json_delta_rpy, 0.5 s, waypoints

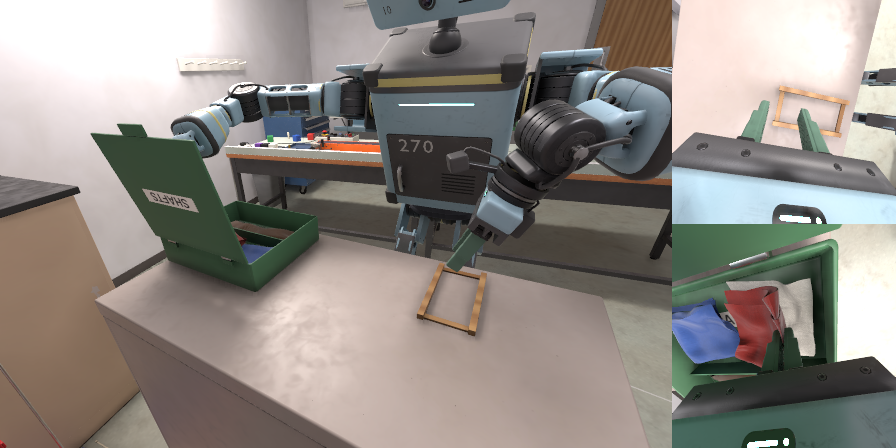R 485 -509 55, 1 18 -98, 0 -98 -18, 4. L 486 129 151, -1 -42 -91, -100 1 0, 41. Base. Camera 943 169 420, -78 -45 -44, -48 88 -5

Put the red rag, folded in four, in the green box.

{"right": {"position": {"x": -0.3, "y": -9.8, "z": -8.5}, "rotation": {"roll": 1.6, "pitch": 0.0, "yaw": 0.0}, "grip": 0.00}, "left": {"position": {"x": -0.1, "y": 0.0, "z": 0.0}}, "base": {"forward": 0.0, "left": -0.1, "turn_left": 0.0}}
